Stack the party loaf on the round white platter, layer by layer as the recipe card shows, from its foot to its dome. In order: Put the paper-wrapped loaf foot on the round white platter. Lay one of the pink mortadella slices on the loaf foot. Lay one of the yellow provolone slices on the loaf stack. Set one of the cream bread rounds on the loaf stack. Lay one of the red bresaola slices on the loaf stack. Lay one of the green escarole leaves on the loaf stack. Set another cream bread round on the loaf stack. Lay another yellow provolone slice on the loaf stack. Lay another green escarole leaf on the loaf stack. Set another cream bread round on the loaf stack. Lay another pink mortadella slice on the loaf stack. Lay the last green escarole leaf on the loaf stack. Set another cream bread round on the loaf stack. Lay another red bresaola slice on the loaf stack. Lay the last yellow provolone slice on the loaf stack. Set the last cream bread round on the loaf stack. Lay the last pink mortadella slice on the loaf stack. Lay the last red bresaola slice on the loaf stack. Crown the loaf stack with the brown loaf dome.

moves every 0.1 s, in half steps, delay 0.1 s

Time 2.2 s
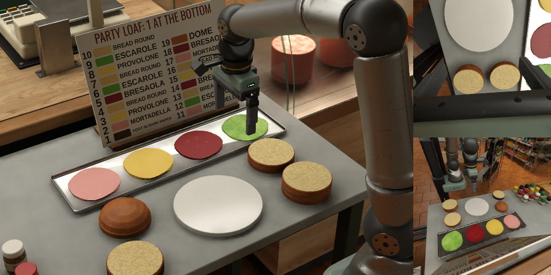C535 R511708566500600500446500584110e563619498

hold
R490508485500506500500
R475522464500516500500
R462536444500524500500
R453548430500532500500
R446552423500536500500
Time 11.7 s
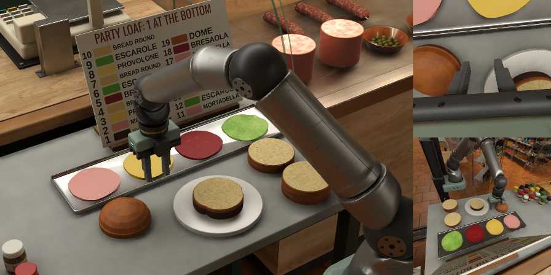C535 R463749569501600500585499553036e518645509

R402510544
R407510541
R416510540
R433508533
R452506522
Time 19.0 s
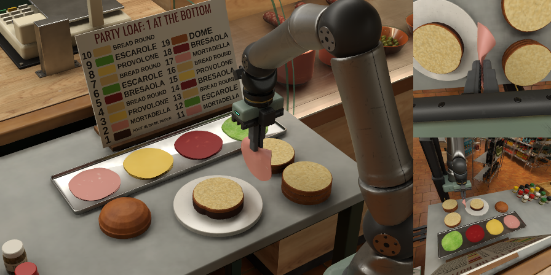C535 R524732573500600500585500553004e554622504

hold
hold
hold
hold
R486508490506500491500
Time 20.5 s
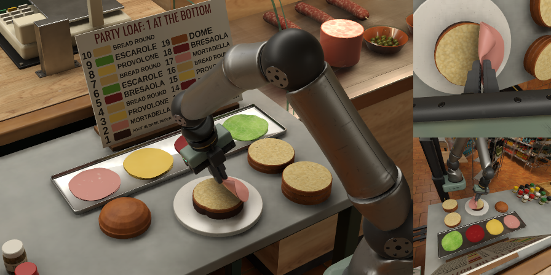C535 R502746559529594518579466550004e529633495

R482520488500500500532
R487510492
R488500493
hold
R499500498
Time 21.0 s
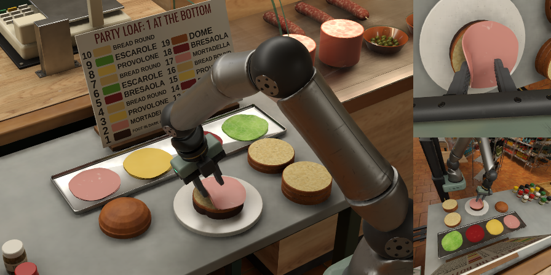C535 R498749556529594518579466550036e526634494

hold
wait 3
R490476500
R477458506499500503500
R464472532496500508500
R452496561493500512500
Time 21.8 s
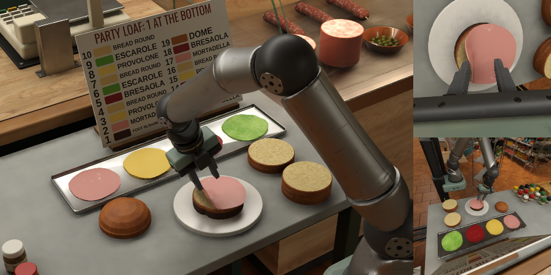C535 R495743557527595518580468550036e528633494

R449512578492500513500
R450516580490500514500
R448518581491500516500
R447520582491500516500
R448518581491500516500
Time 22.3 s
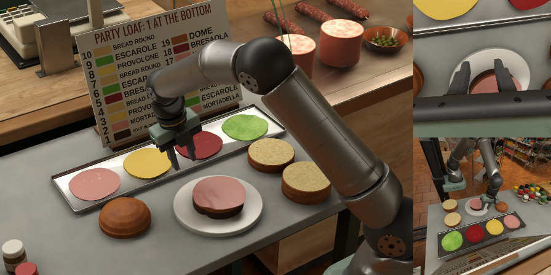C535 R480746579515598510583482552036e521642510

R448518581491500516500
R452516576491498516500
R458516570493500514500
R466512554495500511500
R474510537497500507500
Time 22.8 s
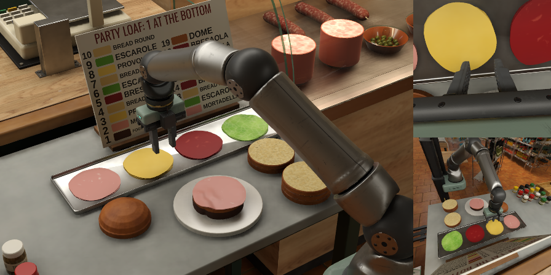C535 R467751599503600501585497553036e517658530

R486506519498500504500
hold
R500498500501500502500
hold
hold
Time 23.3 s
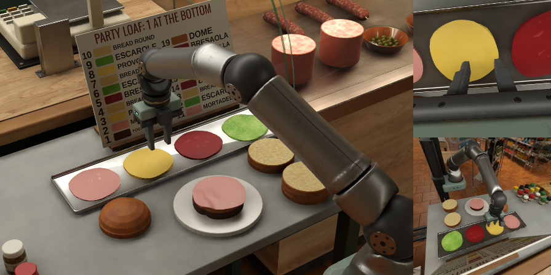C535 R465752603500600500585500553036e516663534

R498522501
R496540501
R497544499
R500538500
R500534500
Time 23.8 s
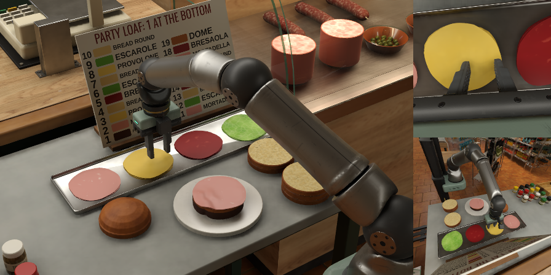C535 R465760603500600500585500553036e515667536

R498528501
R500514500
R500516500
hold
hold
R500516500499500498497
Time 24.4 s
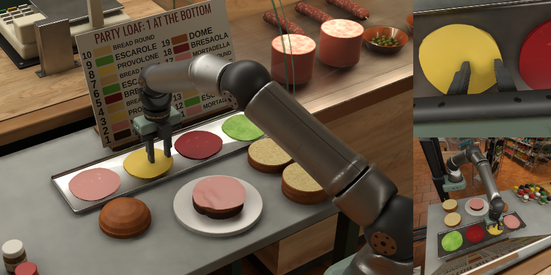C535 R464762603500600500585500553036e514668536

hold
R500516500500500500500
hold
R500516500500500500492
hold
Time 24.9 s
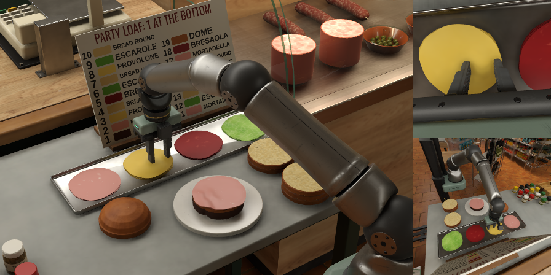C535 R464762603500600500585500553035e514668536

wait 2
R500512500
R500504500
R500500500
hold
R500502500500500500490
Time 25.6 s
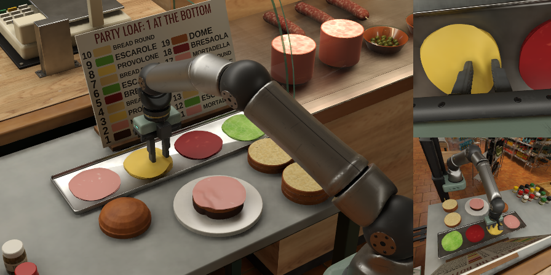C535 R464762603500600500585500553027e514668536

R500502500500500500490
R500502500500500500493
hold
R500500500500500500497
R500498500
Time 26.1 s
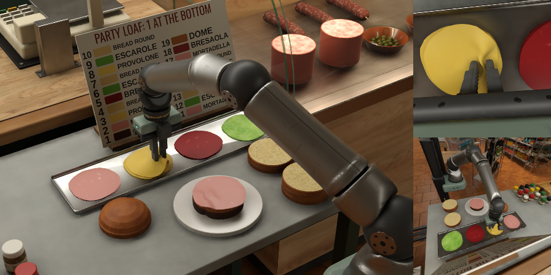C535 R464762603500600500585500553008e514668536

R500496500
R500496500
R500496500500500500497
hold
R500498500
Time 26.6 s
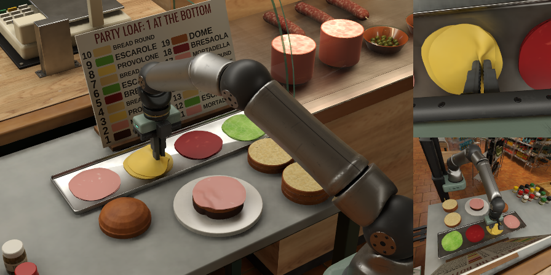C535 R464761603500600500585500553004e515668536

hold
hold
R500500500500500500508
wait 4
R500486500
R496466498
